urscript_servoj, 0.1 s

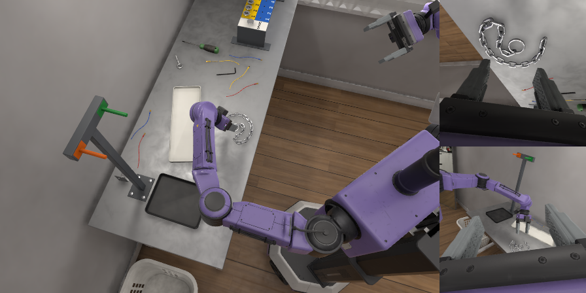R joints 144 93 65 118 9 -70 120, 394 -215 478, 15 99 -7, 91 -11 40, 94. L joints 88 45 85 76 -42 -80 -28, 602 181 107, 4 -49 -87, 97 22 -9, 67. Torso joints 741. Base. Camera 109 509 1166, 36 -21 -91, -56 -83 -3
servoj([2.5139, 1.6177, 1.1303, 2.0546, 0.1574, -1.2195, 2.0888]) # right
rq_move(0) # right
servoj([1.5340, 0.7887, 1.4895, 1.3351, -0.7273, -1.3962, -0.4906]) # left
rq_move(74) # left
set_torso([0.741])
set_base([0.000, 0.000, 0.0000])

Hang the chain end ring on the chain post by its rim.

servoj([1.5293, 0.7680, 1.4888, 1.3145, -0.7302, -1.4086, -0.5199]) # left
